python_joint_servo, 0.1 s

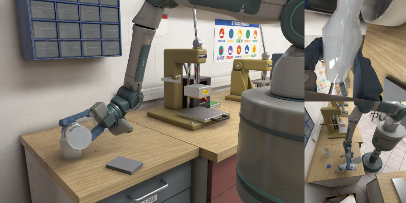R joints -17 68 95 94 59 121, 533 375 79, -6 88 -48, -18 -48 -86, 72. Torso joints 324. Camera -180 662 380, 75 -63 -22, -65 -76 -1
arm.servo_j([-0.295, 1.183, 1.665, 1.635, 1.032, 2.113])
arm.gripper.move(0.072)
torso.move(0.324)

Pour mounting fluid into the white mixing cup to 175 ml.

arm.servo_j([-0.293, 1.183, 1.660, 1.625, 1.038, 2.135])
arm.gripper.move(0.063)
